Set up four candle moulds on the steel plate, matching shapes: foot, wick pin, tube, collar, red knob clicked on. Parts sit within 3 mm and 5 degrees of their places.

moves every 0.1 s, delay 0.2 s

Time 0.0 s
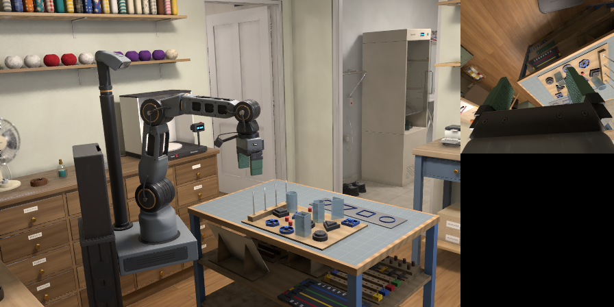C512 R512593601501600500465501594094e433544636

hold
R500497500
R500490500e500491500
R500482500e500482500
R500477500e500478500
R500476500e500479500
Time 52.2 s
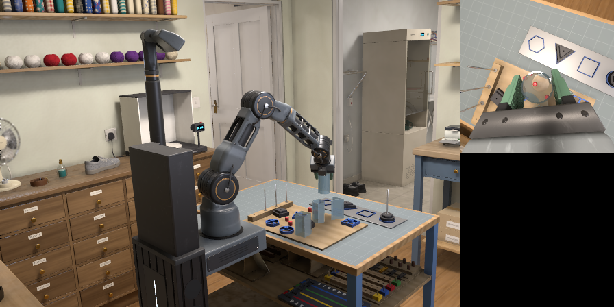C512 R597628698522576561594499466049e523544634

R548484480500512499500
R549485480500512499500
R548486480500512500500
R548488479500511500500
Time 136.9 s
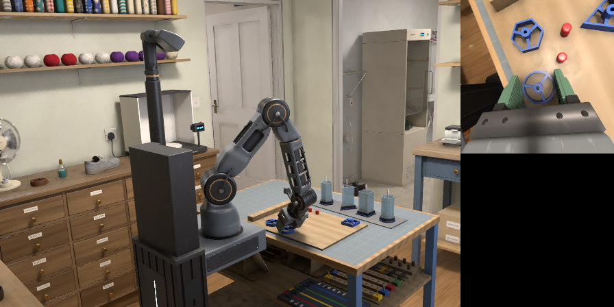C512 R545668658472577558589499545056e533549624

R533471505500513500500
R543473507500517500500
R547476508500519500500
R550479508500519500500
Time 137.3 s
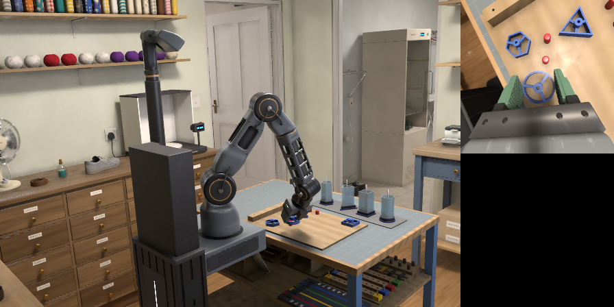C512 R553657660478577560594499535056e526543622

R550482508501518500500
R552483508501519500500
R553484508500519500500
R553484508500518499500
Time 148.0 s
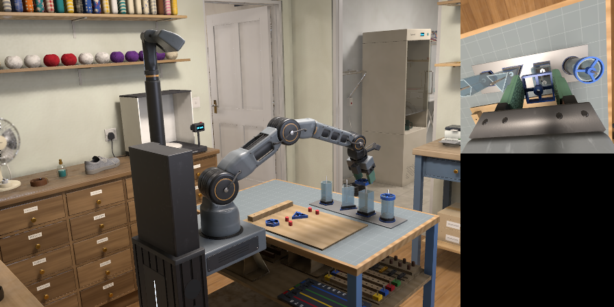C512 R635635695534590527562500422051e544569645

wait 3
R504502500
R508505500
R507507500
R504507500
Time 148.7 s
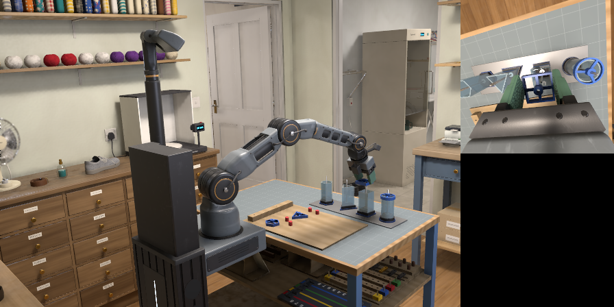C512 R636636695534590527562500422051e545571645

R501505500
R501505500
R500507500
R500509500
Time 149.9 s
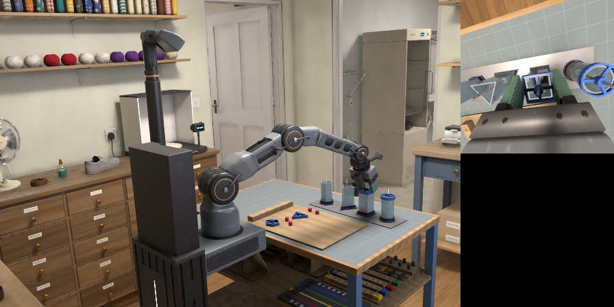C512 R637646695534590527562500422051e547576646

hold
R500501500500500500510
R500501500500500500509
hold
hold
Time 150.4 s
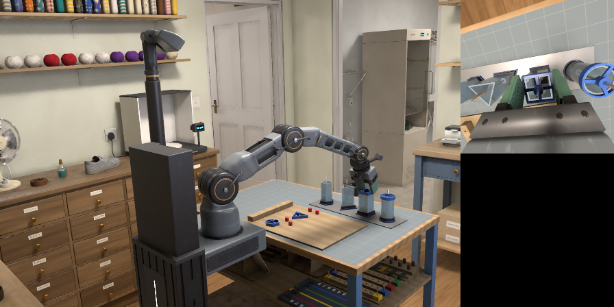C512 R637646695534590527562500422051e547576646

hold
hold
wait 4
R499488500
R496477500500499500510
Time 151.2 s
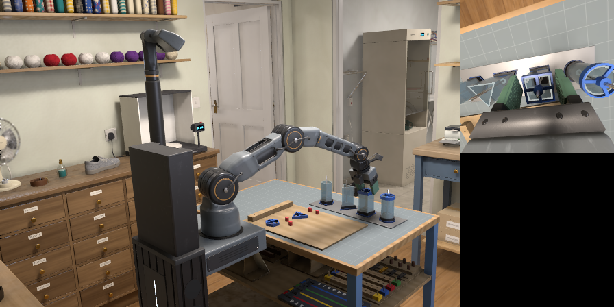C512 R637646695534590527562500422060e547576646

R487474500501498499500
R477479500502496498500
R463486500503494497500
R451496499503492497500
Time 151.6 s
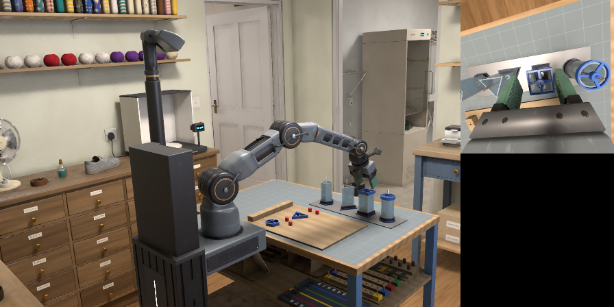C512 R635639695534590528563500423062e545571645

R445506499504491496500
R445512500504490496500
R449515499504490497500
R452516500503491498500
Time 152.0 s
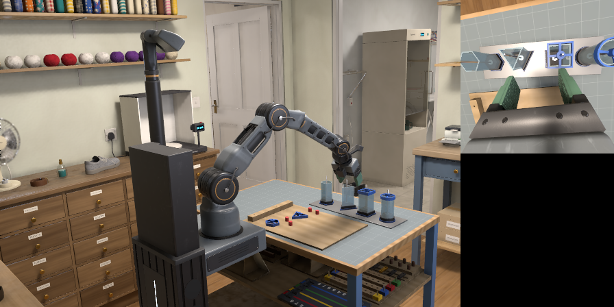C512 R616636695536586536572500430070e532553641

R458515499503492498500
R463513500503492498500
R468512500503493498500
R471512500503493498500
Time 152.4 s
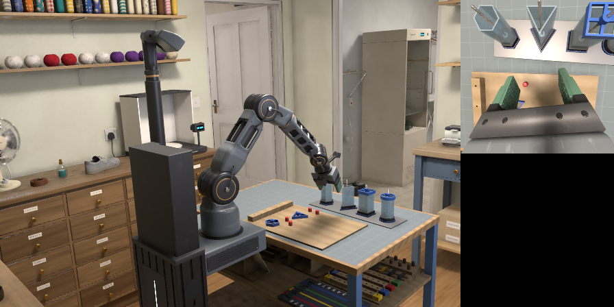C512 R594643695534582546581499441070e522545639

R471513500503493499500
R469514500503493499500
R467517500503492498500
R467520500503492498500
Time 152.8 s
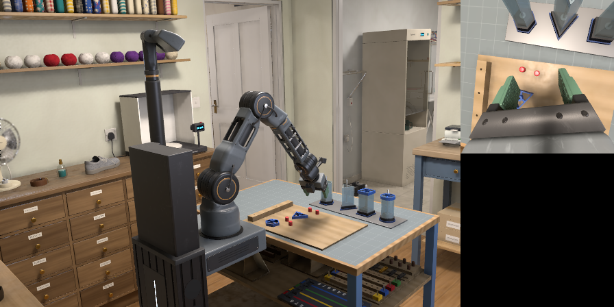C512 R581649695531579552586500449070e519543639

R474522500502494499500
R483520500501496499500
R492514500501497499500
R497507500
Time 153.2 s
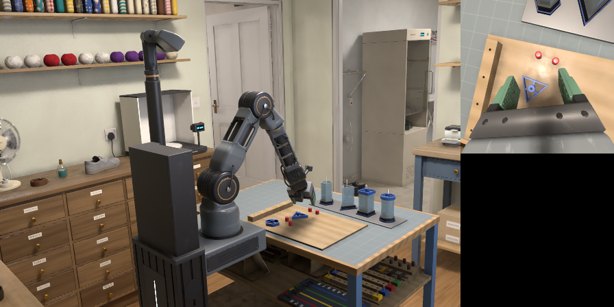C512 R569656695527577558590500457070e520544641

hold
R500501500
hold
hold
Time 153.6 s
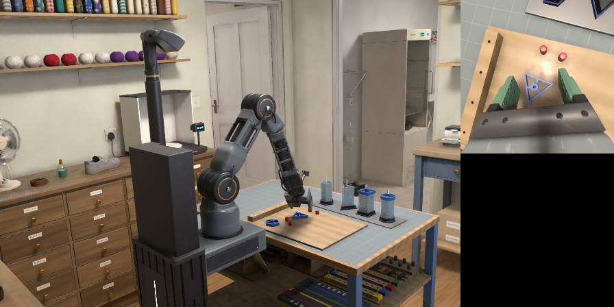C512 R567660695527576559592499460070e522546643

R500508500
R500515499500501500500
R500518500
R500515500
R500509500
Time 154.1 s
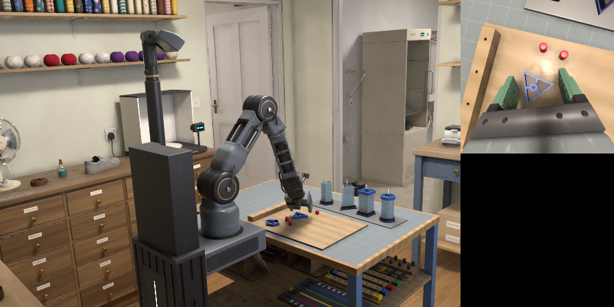C512 R567664695527576559591499459070e525550645

R501504500
hold
R500500500
hold
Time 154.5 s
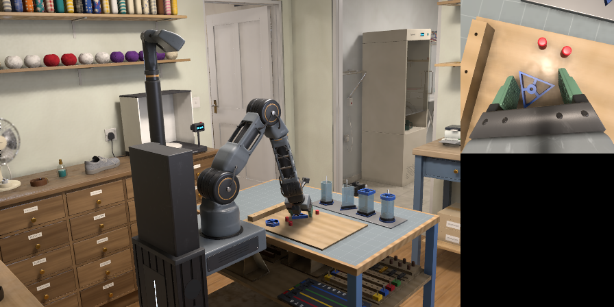C512 R567668695527576559591499459070e527551646

hold
R500500500500500500484
hold
hold
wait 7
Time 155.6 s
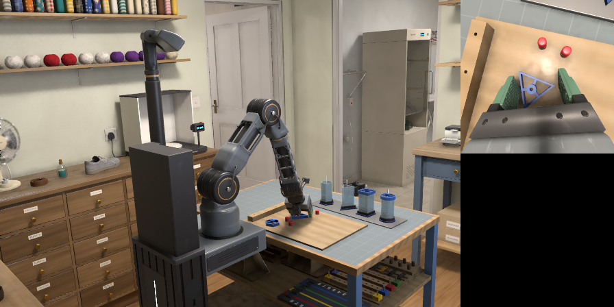C512 R567668695527576559591499459064e527551646

hold
R500500500500500500494
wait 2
R501489500
R504478501
R514468504
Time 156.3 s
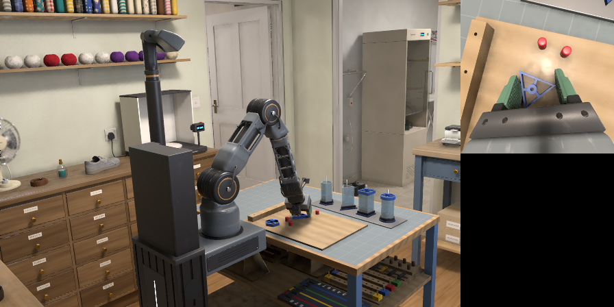C512 R567668695527576559591499459059e527551646

R526465508
R534467510
R538470512
R542473513
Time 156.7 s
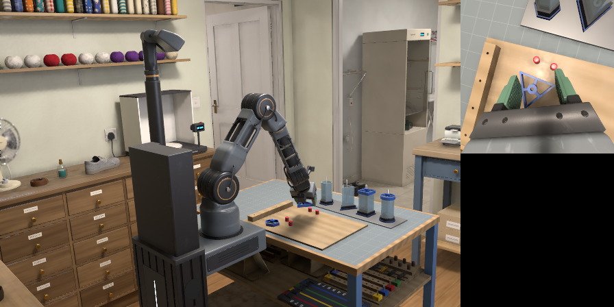C512 R575654697527576559591499459059e522546641

R544475513500499500500
R545476514
R545478514501499500500
R546480515501499500500
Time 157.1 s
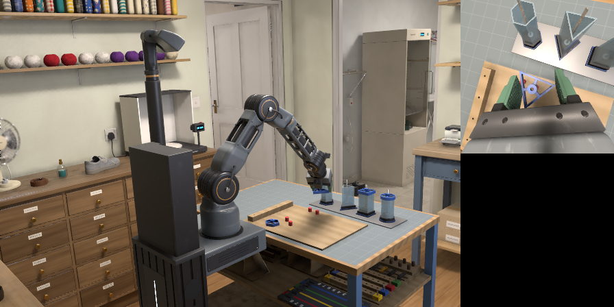C512 R593642703527576559592499460059e524547640

R546481514500498500500
R545485514
R540490513501499499500
R529499509501499499500
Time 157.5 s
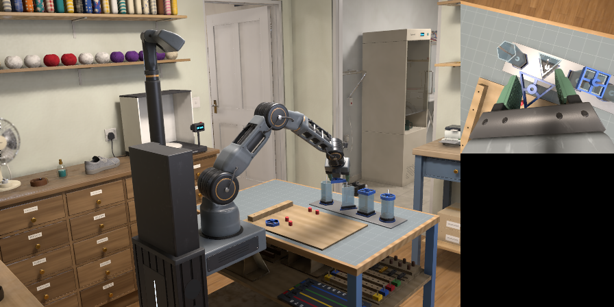C512 R613634709525576560593499462059e533555642

R518506505
R508507503
R502504502
hold
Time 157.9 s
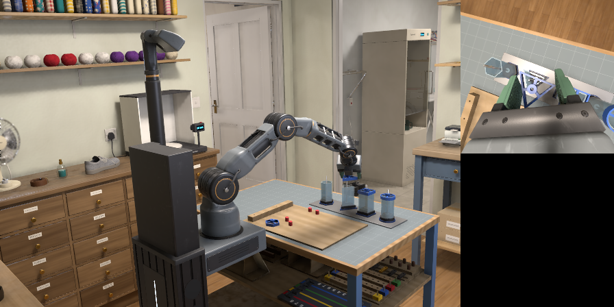C512 R624634712525576560593499463059e541565645

R500501500500499500500
hold
hold
hold
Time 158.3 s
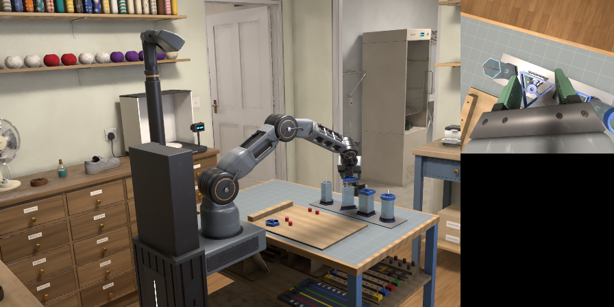C512 R624635712524576561593499464059e541566645

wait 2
R499500501
R499500503
R498500504
R498501505
R498502505
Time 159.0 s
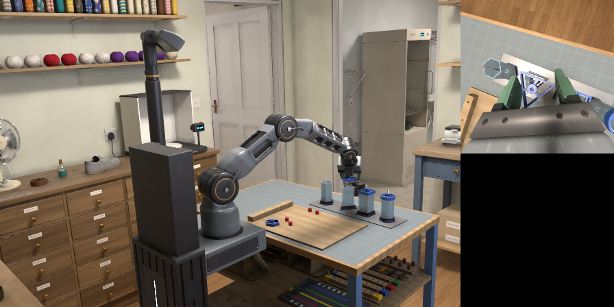C512 R624635713524576561593499464059e541566646

R499503505
R499504504
R499505503
R499505503500501500500
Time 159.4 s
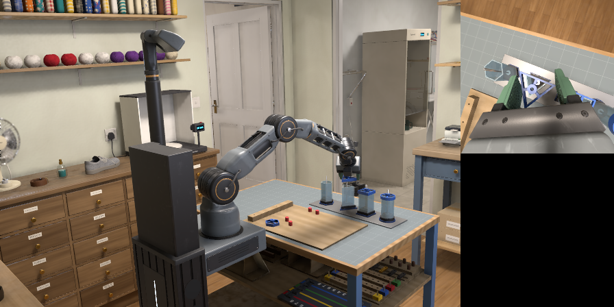C512 R623636715524576561593499464059e541567646

R500505502
R500505500
R500505499
R500506500
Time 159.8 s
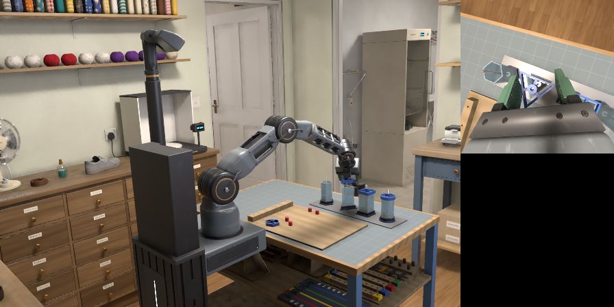C512 R623638716525576560593499463059e542568647

R500506500
R500506500
R500505500
R500505500
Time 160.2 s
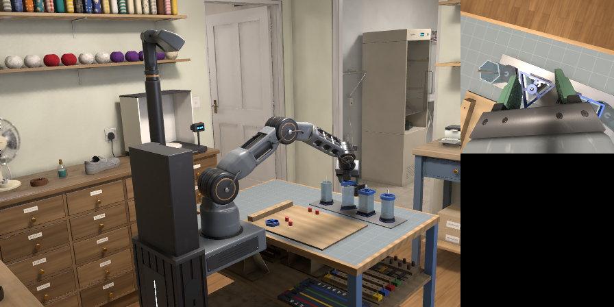C512 R623641716525576560593499463059e542569648

R500505500
R500506500
R500506500
R500505500
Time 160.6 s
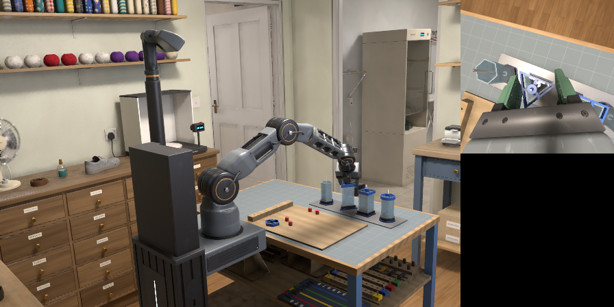C512 R623643716525576561593499463059e543570648

R500505500
R500506500
R500507500
R500500500
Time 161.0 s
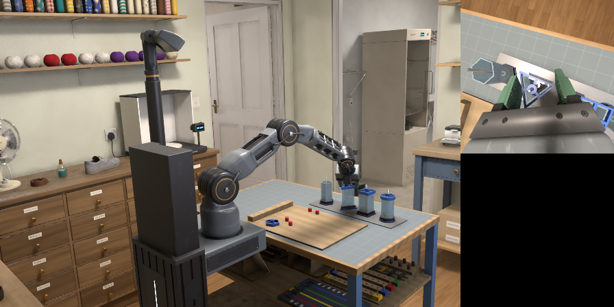C512 R623645716525576561593499463059e543571648

hold
hold
hold
hold
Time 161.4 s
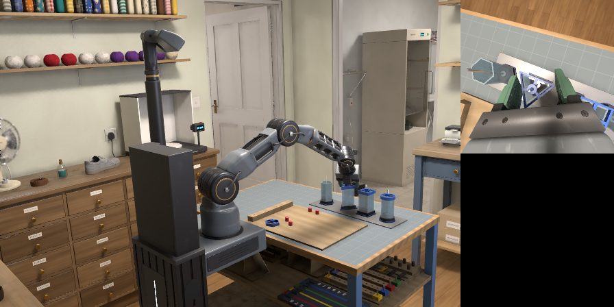C512 R623645716525576561593499463059e543571648

hold
R500500500500500500510
R500500500500500500509
hold
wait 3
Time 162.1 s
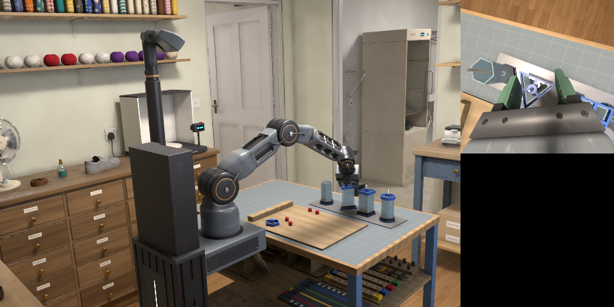C512 R623645716525576561593499463060e543571648

hold
hold
R499490499500499500500
R495480498500498500496
R483478493499493500500
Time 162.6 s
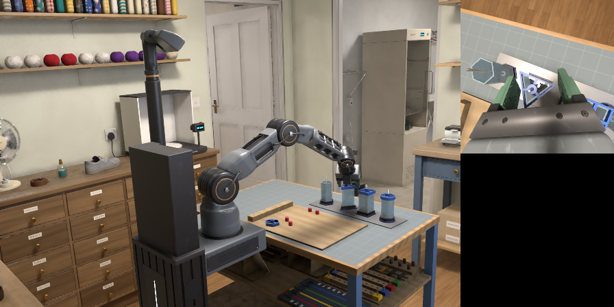C512 R623645716525576561593499463068e543571648

R471483489499488501500
R462490485499484501500
R456496483498482501500
R453501482498481501500
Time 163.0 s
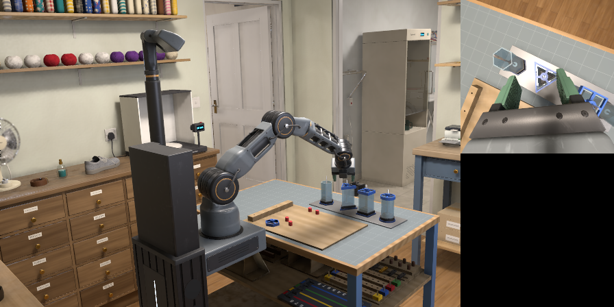C512 R614637713517576562597499475064e539563645

R453503482499480500500
R454505481499480500500
R455506481498480501500
R455507482498480501500
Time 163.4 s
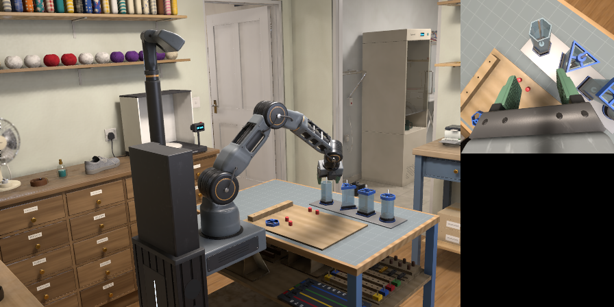C512 R595637705499578563600498503064e532553641

R455508482498480500500
R456509482498481500500
R456509481499480500500
R457510481499480500500
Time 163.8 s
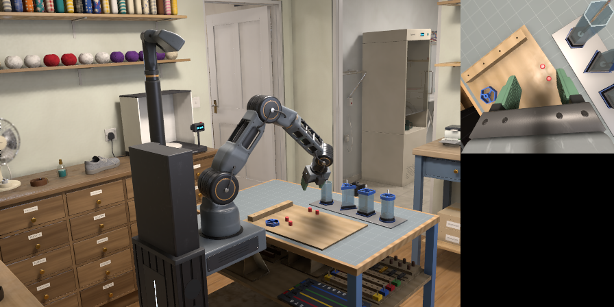C512 R576640698482580558595499531064e527547638

R458510482498480500500
R459511482498480500500
R460512482499480500500
R461513482499481500500
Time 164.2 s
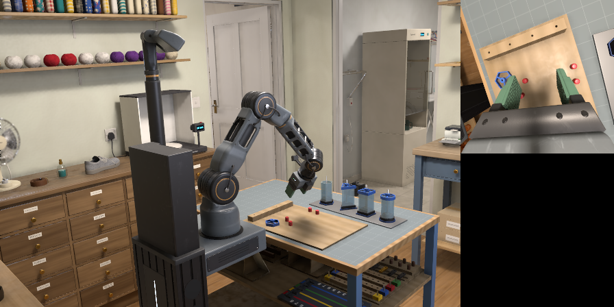C512 R557644690467581549582499557064e522544636

R462514483499481499500
R463518484499481499500
R466521485499482499500
R476523488499486500500
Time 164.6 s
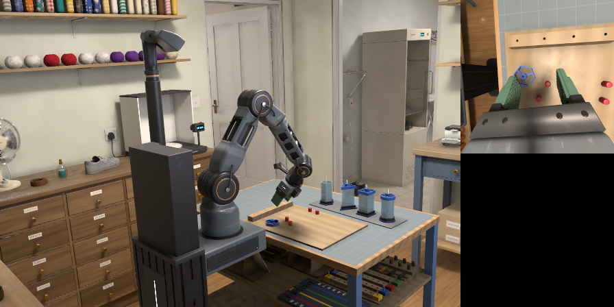C512 R539651682455582535560499580064e518542637

R485522492500491500500
R494515497500496500500
R498507499
R500502500
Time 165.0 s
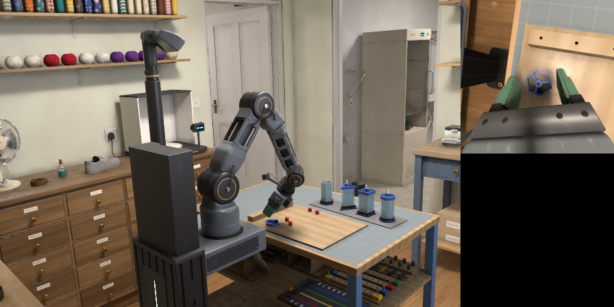C512 R531660678450582527548500588064e521545641

hold
hold
hold
R500508501500501500500
R500515501
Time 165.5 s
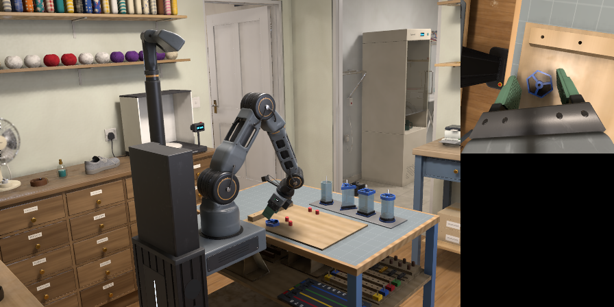C512 R531661678450582527548500588064e521545641

R500518501
R500515500
R500510500
hold
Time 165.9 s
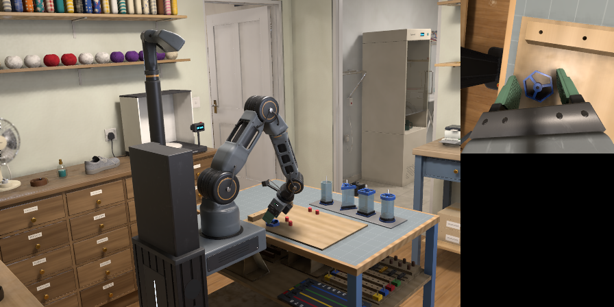C512 R531667679451582528548500588064e524548643

hold
hold
R500500500500501500484
hold
R500500500500500500500
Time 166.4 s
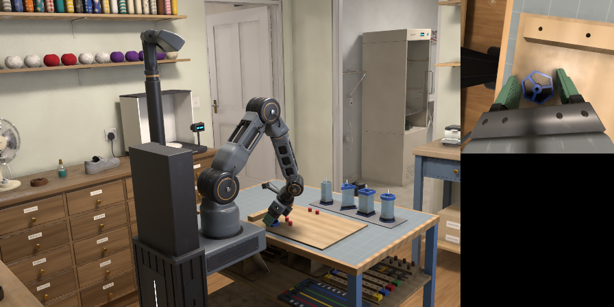C512 R531668679451582528548500588064e526550644

hold
hold
hold
hold
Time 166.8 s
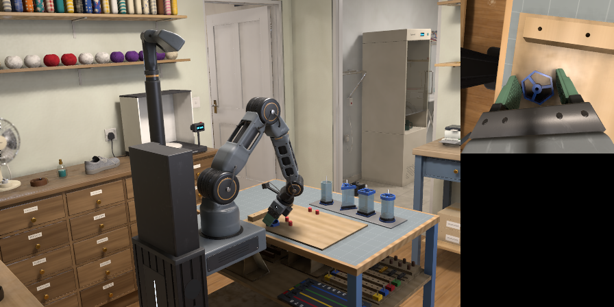C512 R531668679451582528549500587058e526550644

hold
R500500500500500500494
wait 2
R502489501500501500500
R505478504500503500500
R513472511500508500500
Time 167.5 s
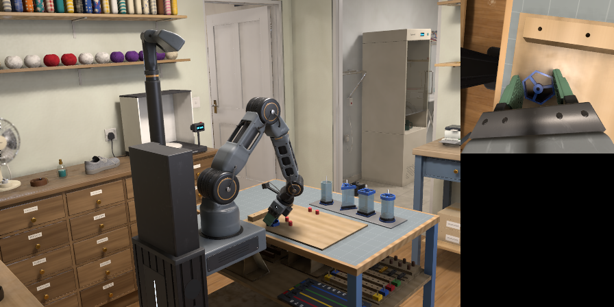C512 R531668679451582528549500587053e526550644

R522471519500514500500
R527473523500517501500
R529477524500518500500
R530481525500519500500
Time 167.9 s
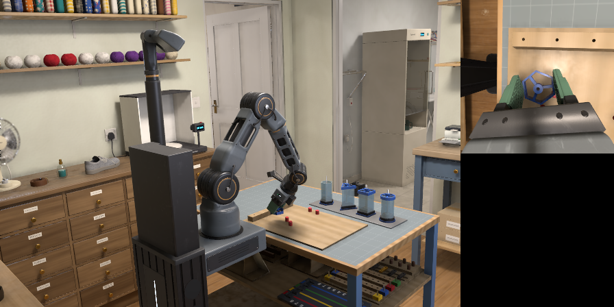C512 R538656685456583535561500579053e521545640

R530483525501519500500
R530484525501518500500
R531485525500518500500
R531486525500518500500
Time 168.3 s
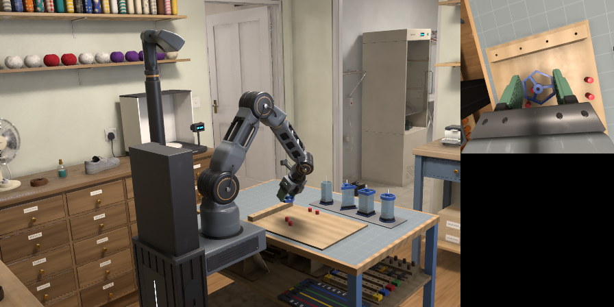C512 R551648695466582546581500559053e520544640

R531486525500518499500
R531487525500519499500
R532488525500519500500
R533487525500519500500
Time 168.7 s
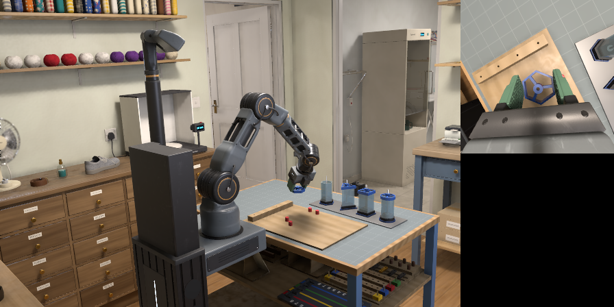C512 R564641706480582553594500535053e521545641

R532487524500518500500
R532488524501518499500
R532490524500519499500
R532490525500519500500
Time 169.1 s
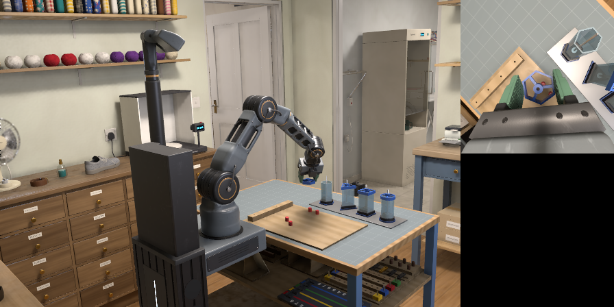C512 R578636717495582557600500509053e523548645

R532491525500518500500
R531494523500518499500
R529497521500517499500
R523502517500513499500
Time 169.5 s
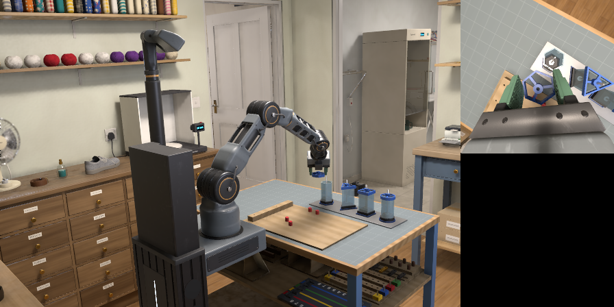C512 R594632728513582556597500478053e528555651

R516507512500509500500
R508508506
R503505501
hold
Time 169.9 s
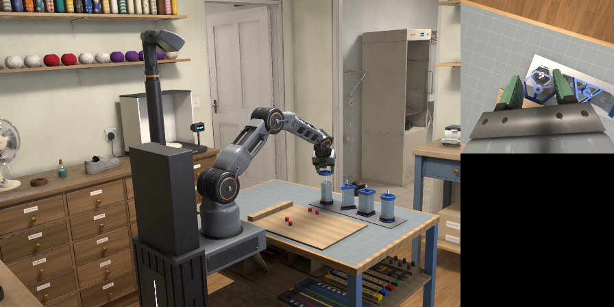C512 R601633734520582553593500464053e530560655

hold
hold
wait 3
R502502505500501500500
R504505509
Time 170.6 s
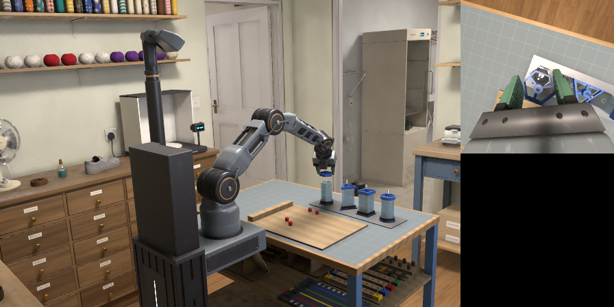C512 R601634734520582553593500464053e531562655

R503508508
R502508505
R501505502
R501505501
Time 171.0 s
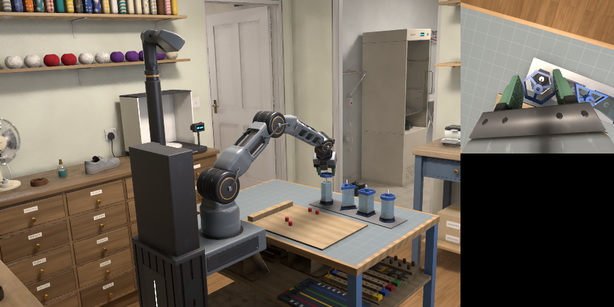C512 R602637736521582553593500464053e532564657

R500506500
R500509499
R500511500
R501511500
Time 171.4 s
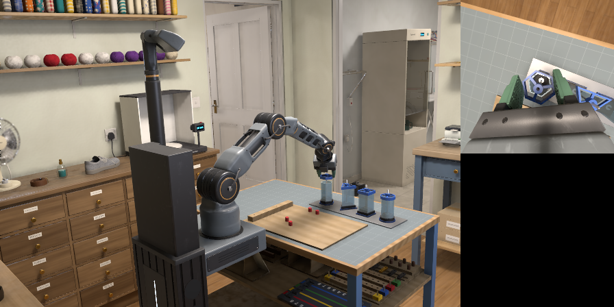C512 R603639737521582553593500464053e533566658

R501509501
R500506500
R500506500
R500507500
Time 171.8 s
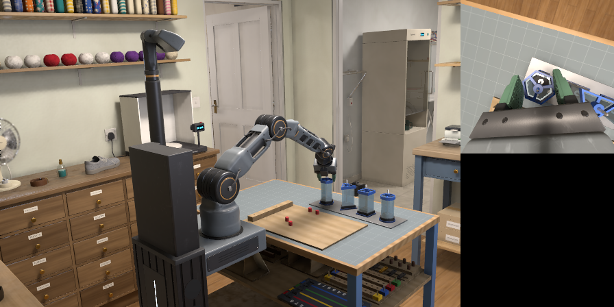C512 R603643737521582553593500464053e534568659

hold
hold
R500501500500500501510
R500501500500500501509
